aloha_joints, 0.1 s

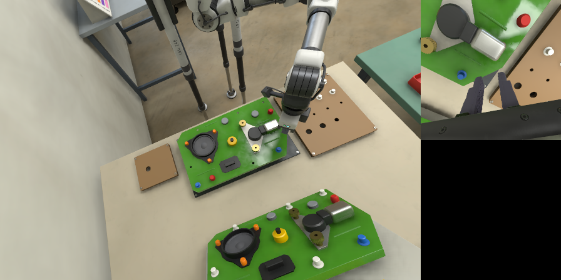R joints -59 103 89 102 77 88 93, 738 57 93, 0 -1 -100, -69 73 -1, 25. Torso joints 628. Base. Camera 964 -179 705, -44 -2 -90, 37 91 -20
[-1.024, 1.790, 1.547, 1.783, 1.348, 1.540, 1.626, 0.22, 0.628, 0.000, 0.000, 0.000]

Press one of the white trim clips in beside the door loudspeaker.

[-1.178, 1.786, 1.528, 1.899, 1.346, 1.538, 1.664, 0.22, 0.628, 0.000, 0.000, 0.000]
